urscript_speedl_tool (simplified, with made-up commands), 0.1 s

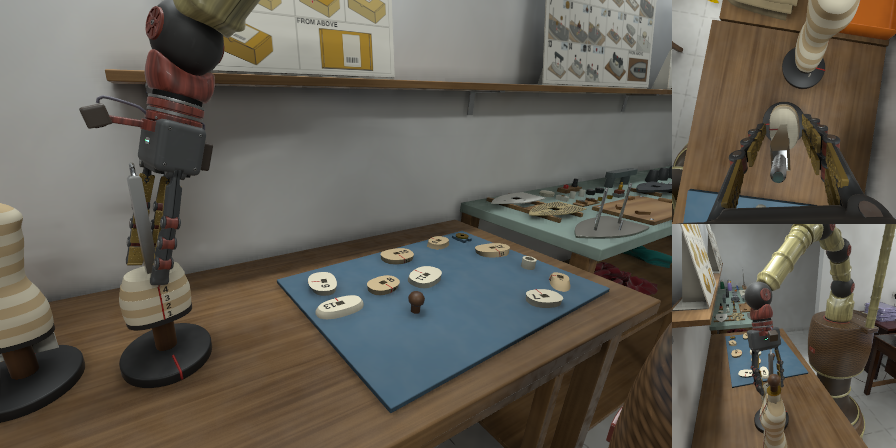R -238 202 412, -22 96 -18, -64 0 76, 59. Camera 355, 0 34 94, 100 -1 0

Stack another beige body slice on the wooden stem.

speedl(in_tool([0.015, -0.002, -0.057, 0.00, 0.00, 0.00]), a=5)
rq_move(142)
